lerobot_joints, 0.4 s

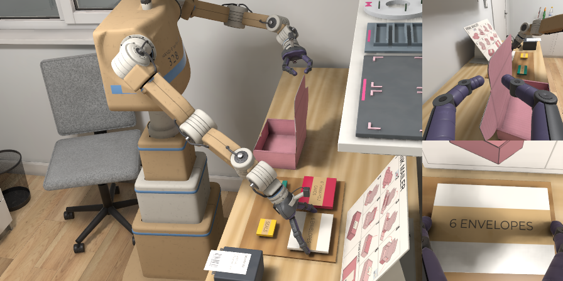R joints 44 11 49 43 1 -53 45, 578 -533 20, 59 -6 -81, -11 -99 0, 126, tips 0 -89 136, 0 87 138. L joints 61 32 -62 73 -35 29 136, 533 53 263, 24 -95 -20, -97 -22 -8, 24, tips 0 21 146, 0 -20 147. Torso joints 555. Base. Camera 605 -1792 1140, -19 83 -53, 98 16 -11
{"right_j1.pos": 43.9, "right_j2.pos": 10.8, "right_j3.pos": 48.7, "right_j4.pos": 43.4, "right_j5.pos": 1.0, "right_j6.pos": -53.4, "right_j7.pos": 44.5, "right_grip.pos": 100, "right_thumb_x.pos": 0.0, "right_thumb_y.pos": -89.1, "right_thumb_z.pos": 136.3, "right_index_x.pos": 0.0, "right_index_y.pos": 86.5, "right_index_z.pos": 138.2, "left_j1.pos": 61.1, "left_j2.pos": 32.2, "left_j3.pos": -62.5, "left_j4.pos": 72.6, "left_j5.pos": -34.6, "left_j6.pos": 29.1, "left_j7.pos": 135.6, "left_grip.pos": 19, "left_thumb_x.pos": 0.0, "left_thumb_y.pos": 20.8, "left_thumb_z.pos": 146.1, "left_index_x.pos": 0.0, "left_index_y.pos": -19.8, "left_index_z.pos": 146.8, "t1.pos": 554.6, "forward.pos": 0.0, "left.pos": 0.0, "turn_left.pos": 0.0}

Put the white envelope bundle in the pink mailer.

{"right_j1.pos": 39.0, "right_j2.pos": 3.8, "right_j3.pos": 46.5, "right_j4.pos": 64.8, "right_j5.pos": 3.9, "right_j6.pos": -66.4, "right_j7.pos": 44.9, "right_grip.pos": 100, "right_thumb_x.pos": 0.0, "right_thumb_y.pos": -72.5, "right_thumb_z.pos": 144.3, "right_index_x.pos": 0.0, "right_index_y.pos": 59.7, "right_index_z.pos": 148.4, "left_j1.pos": 61.1, "left_j2.pos": 32.3, "left_j3.pos": -62.4, "left_j4.pos": 72.9, "left_j5.pos": -34.6, "left_j6.pos": 29.0, "left_j7.pos": 135.7, "left_grip.pos": 19, "left_thumb_x.pos": 0.0, "left_thumb_y.pos": 20.9, "left_thumb_z.pos": 145.7, "left_index_x.pos": 0.0, "left_index_y.pos": -19.6, "left_index_z.pos": 147.2, "t1.pos": 554.5, "forward.pos": 0.0, "left.pos": -0.1, "turn_left.pos": 0.0}
